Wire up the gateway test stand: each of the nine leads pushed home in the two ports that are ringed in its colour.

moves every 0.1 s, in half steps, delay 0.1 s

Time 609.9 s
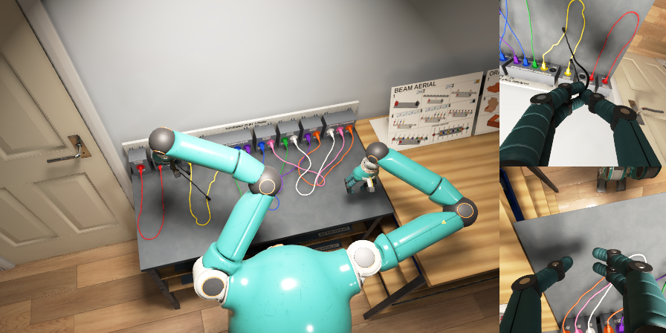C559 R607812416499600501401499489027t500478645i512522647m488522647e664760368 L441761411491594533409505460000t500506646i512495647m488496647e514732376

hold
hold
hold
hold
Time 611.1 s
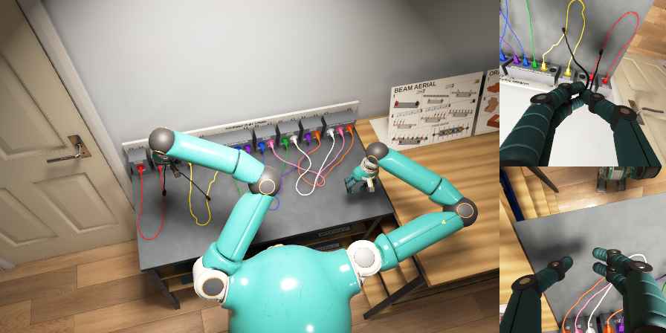C559 R607812416499600501401499489027t500478645i512522647m488522647e664760368 L441760411491594533408505460000t500506646i512495647m488496647e514732376

hold
hold
hold
hold
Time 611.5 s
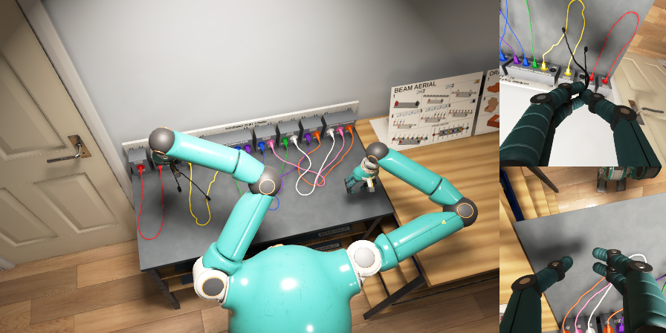C559 R607812416499600501401499489027t500478645i512522647m488522647e664760368 L441760411491594533408505460000t500506646i512495647m488496647e514732376

hold
hold
hold
hold
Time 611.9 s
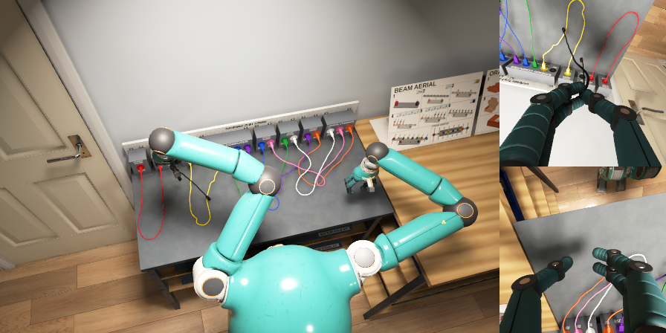C559 R607812416499600501401499489027t500478645i512522647m488522647e664760368 L441760411491594533408505460000t500506646i512495647m488496647e514732376

hold
hold
hold
hold
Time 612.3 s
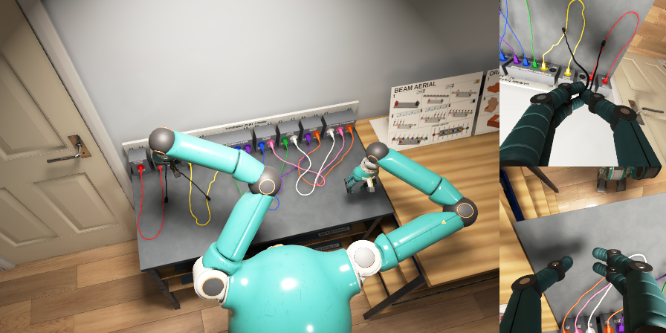C559 R607812416499600501401499489027t500478645i512522647m488522647e664760368 L441760411491594533408505460000t500506646i512495647m488496647e514732376

hold
hold
hold
hold
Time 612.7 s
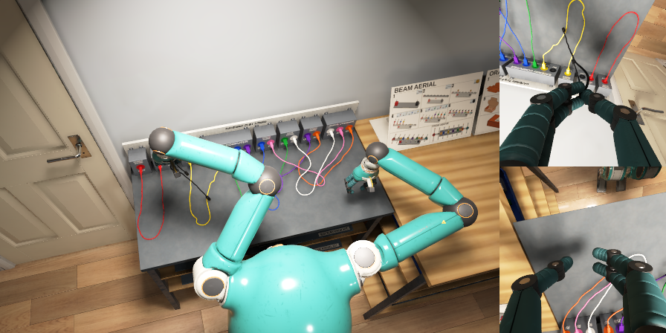C559 R607812416499600501401499489027t500478645i512522647m488522647e664760368 L441760411491594533408505460000t500506646i512495647m488496647e514732376

hold
hold
hold
hold
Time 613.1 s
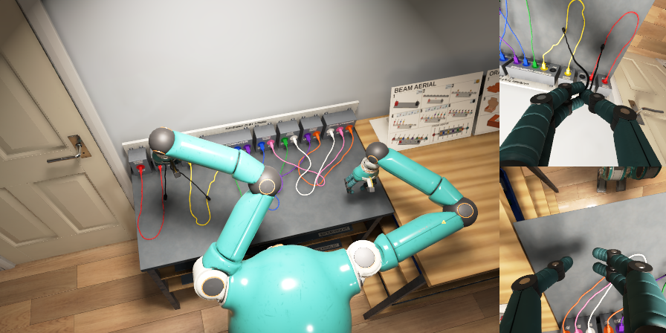C559 R607812416499600501401499489027t500478645i512522647m488522647e664760368 L441760411491594533408505460000t500506646i512495647m488496647e514732376

hold
hold
hold
hold
